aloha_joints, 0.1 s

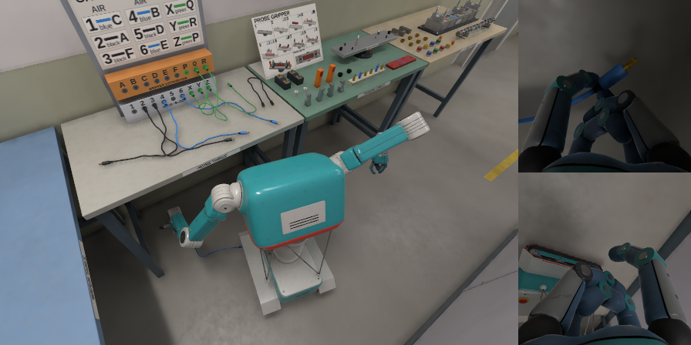R joints 58 147 -92 126 -66 50 -6, 164 -595 507, -28 -1 -96, -94 18 28, 0, tips 0 18 95, 15 0 123, 0 -16 67, -15 0 123. L joints 18 36 8 68 -150 59 47, 382 581 124, 9 16 -98, 52 83 19, 0, tips 0 -18 95, 16 0 125, 0 16 67, 2 0 115. Torso joints 17. Base. Camera -453 334 1597, 59 -21 -78, -32 -95 1
[0.306, 0.637, 0.131, 1.187, -2.611, 1.036, 0.827, 0.00, 0.000, -0.018, 0.095, 0.016, 0.000, 0.125, 0.000, 0.016, 0.067, 0.002, 0.000, 0.115, 1.021, 2.561, -1.603, 2.195, -1.156, 0.869, -0.104, 0.00, 0.000, 0.018, 0.095, 0.015, 0.000, 0.123, 0.000, -0.016, 0.067, -0.015, 0.000, 0.123, 0.017, 0.000, 0.000, 0.000]

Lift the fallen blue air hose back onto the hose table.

[0.315, 0.645, 0.134, 1.174, -2.602, 1.036, 0.817, 0.00, 0.000, -0.024, 0.085, 0.003, 0.000, 0.118, 0.000, 0.017, 0.076, 0.007, 0.000, 0.112, 1.021, 2.561, -1.604, 2.195, -1.156, 0.869, -0.104, 0.00, 0.000, 0.023, 0.084, 0.015, 0.000, 0.123, 0.000, -0.016, 0.075, -0.015, 0.000, 0.123, 0.017, 0.000, 0.000, 0.000]
